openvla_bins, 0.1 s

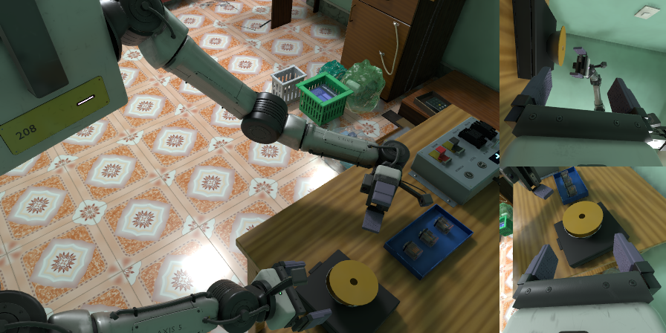R 113 242 755, 84 4 55, 37 69 -62, 94. L 279 103 862, -39 69 -60, -2 -66 -75, 94. Base. Camera 849, 0 -67 -74

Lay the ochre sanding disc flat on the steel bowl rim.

done
